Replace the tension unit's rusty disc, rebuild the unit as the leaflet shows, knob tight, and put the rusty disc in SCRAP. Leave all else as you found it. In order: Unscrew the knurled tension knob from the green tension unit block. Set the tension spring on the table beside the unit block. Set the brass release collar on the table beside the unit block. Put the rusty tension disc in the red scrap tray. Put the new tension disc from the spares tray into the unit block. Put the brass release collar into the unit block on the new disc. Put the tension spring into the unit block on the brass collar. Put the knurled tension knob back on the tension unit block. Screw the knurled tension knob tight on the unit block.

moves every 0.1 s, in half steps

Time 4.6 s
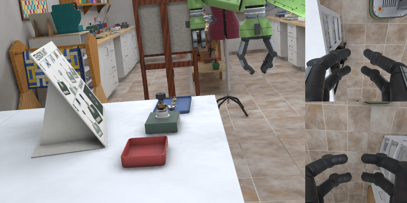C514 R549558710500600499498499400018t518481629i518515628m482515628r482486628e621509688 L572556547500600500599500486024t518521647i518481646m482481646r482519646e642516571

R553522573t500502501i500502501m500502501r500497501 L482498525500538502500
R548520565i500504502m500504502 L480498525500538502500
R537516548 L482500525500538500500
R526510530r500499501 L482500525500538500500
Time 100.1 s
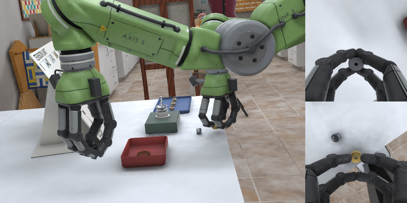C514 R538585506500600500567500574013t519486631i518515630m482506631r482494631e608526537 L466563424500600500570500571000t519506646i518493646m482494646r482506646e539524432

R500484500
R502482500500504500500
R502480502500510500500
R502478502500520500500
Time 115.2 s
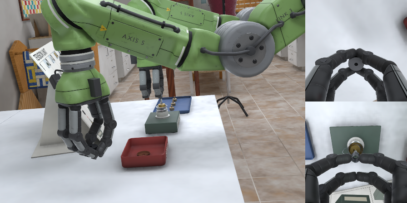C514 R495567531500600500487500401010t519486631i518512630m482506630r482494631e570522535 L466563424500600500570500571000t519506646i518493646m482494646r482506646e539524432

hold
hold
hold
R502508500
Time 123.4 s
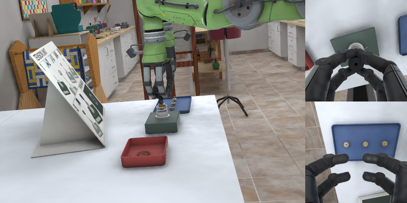C514 R508562595500600500487500401021t519481631i518518630m482519631r482482631e573515556 L499564531500600500551500586000t519505646i518493646m482494646r482506646e555506477

L502498498502610500500
L502498498502602500500
L502500498500562500500
L502498498500522500500
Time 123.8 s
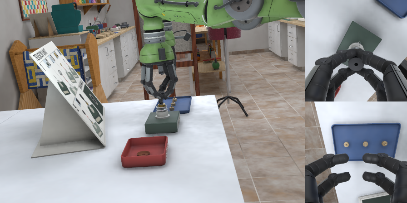C514 R508562595500600500487500401021t519481631i518518630m482519631r482482631e573515556 L499564531500600500594500535000t519505646i518493646m482494646r482506646e555503476

hold
hold
L502498498500490500500m500512495r500488495
L502500498500480500500t499497498i500507496m500507497r500493497
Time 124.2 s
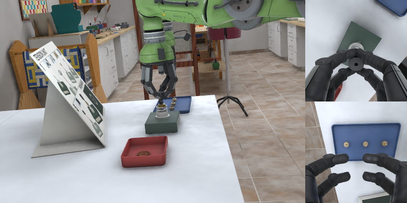C514 R508562595500600500487500401021t519481631i518518630m482519631r482482631e573515556 L499564531500600500593500536000t519505646i518493646m482494646r482506646e555503476

L502500498500478500500t499505500i500497499m500497500r500503500
L502498498500476500500t499510501i500490501m500490501r500510501
L502498498500454500500t499511501i500489501m500489501r500511501
L502498498500428500500t500508501i500490501m500490501r500510501
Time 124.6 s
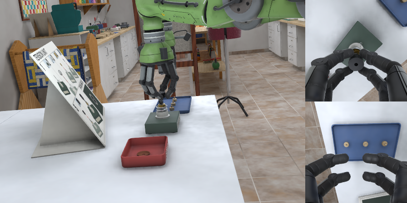C514 R508562595500600500487500401021t519481631i518518630m482519631r482482631e573515556 L499564531500600500586500552009t518513646i518488646m482488646r482512646e555504476

L504500496500410500500t500503500i500496500m500496500r500504500
L502498498500398502500i500499500r500501500
L502500498500392500500t500499500i500501500m500501500r500499500
L502498498500390500500
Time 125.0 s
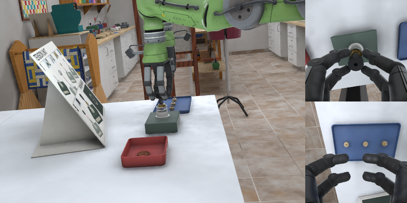C514 R508562595500600500487500401021t519481631i518518630m482519631r482482631e573515556 L499564531500600500521500598020t518518647i518482646m482482647r482518647e555508477

L502498498500390500500
L502498498500392500500
L502498498500392500500
L502498498500392500500
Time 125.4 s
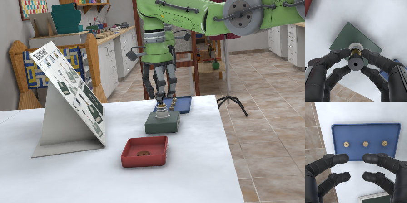C514 R508562595500600500487500401021t519481631i518518630m482519631r482482631e573515556 L499564531500600500442500581018t518517647i518483646m482483647r482517647e555512477

L502498498500390500500
L502500496500390500500
L502500496498390500500
L502498498500390500500
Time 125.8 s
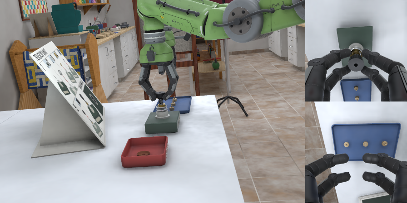C514 R508562595500600500487500401021t519481631i518518630m482519631r482482631e573515556 L499565530500600500402500522018t518517647i518483646m482483647r482517647e554515477

L502498498500390500500
L504498498500392500500
L502498498500390500500
L502498498500392500500
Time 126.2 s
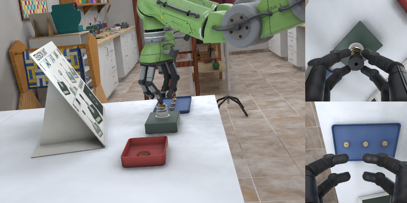C514 R508562595500600500487500401021t519481631i518518630m482519631r482482631e573515556 L499564531500600500425500434018t518517647i518483646m482483647r482517647e554518478

L502498498500390500500
L502498498500390500500
L502500496500392500500
L502498498500392500500
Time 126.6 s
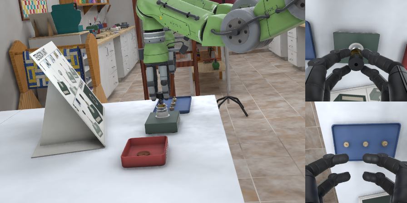C514 R508562595500600500487500401021t519481631i518518630m482519631r482482631e573515556 L499564531500600500499500400018t518517647i518483646m482483647r482517647e553521478

L502498498500392500500
L502498498500390500500
L504498496500390500500
L502498496500392502500
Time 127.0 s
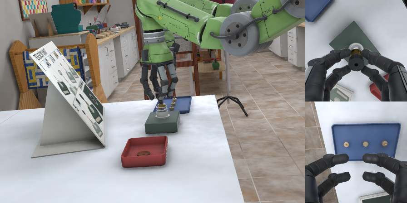C514 R508562595500600500487500401021t519481631i518518630m482519631r482482631e573515556 L499564531501600500573499432018t518517647i518483646m482483647r482517647e553523479

L502498498500390502500
L502498498500398500500
L504498498502438500500
L502498496500478500500
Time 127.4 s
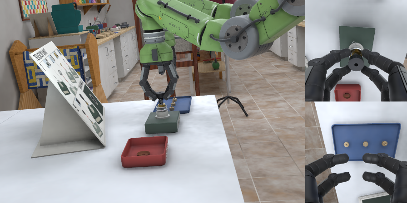C514 R508562595500600500487500401021t519481631i518518630m482519631r482482631e573515556 L499564531500600500600500493018t518517647i518483646m482483647r482517647e552525479

hold
L502498498
Lt500497500i500502500m500503500r500497500
L502498498502504500500t500494500i500505500m500505500r500495500
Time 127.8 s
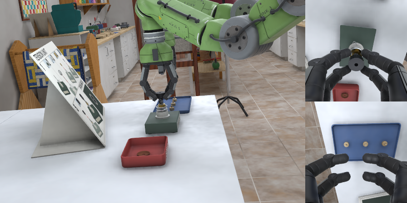C514 R508562595500600500487500401021t519481631i518518630m482519631r482482631e573515556 L499564531501600500600499495016t518515647i518484646m482484647r482516647e552524479

L502496498502508500500m500505500r500495500
L504496496500510500500t500494500i500505500m500506500r500495500
L504498496500512502500t500494500i500505500m500506500r500495500
L502498498500518502500t500494500i500505500m500506500r500495500
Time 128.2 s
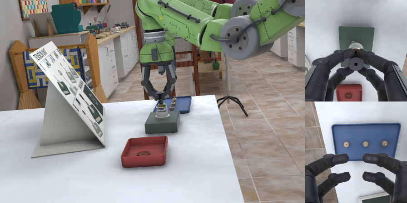C514 R508562595500600500487500401021t519481631i518518630m482519631r482482631e573515556 L500564531500600500599500486003t518508647i518490647m482490647r482510647e553525479

L502498498500526500500i500505500m500506500r500495500
L502498498500548500500t500498499i500501500m500503499r500498499
L502498498500570500500t500495498i500505498m500507497r500493497
L502498498500588500500t500490496i500512495m500512494r500487494
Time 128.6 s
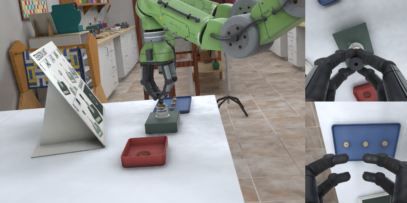C514 R508562595500600500487500401021t519481631i518518630m482519631r482482631e573515556 L499564531500600500584500446000t519505647i518491647m482494647r482508647e553524479

L502498498500602500500t500489495i500515493m500515493r500484493
L502498498500608500500
L502496498500608500500
L502496498500610500500
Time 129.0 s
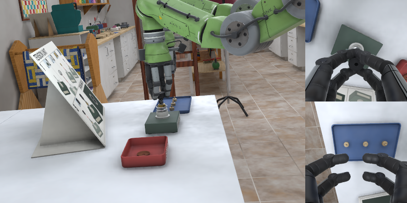C514 R508562595500600500487500401021t519481631i518518630m482519631r482482631e573515556 L499564531500600500519500402000t520501645i518494646m482497645r482504646e553522479

L504496498500610500500
L504496498500610500500
L502496498500610500500
L502496496500608500500
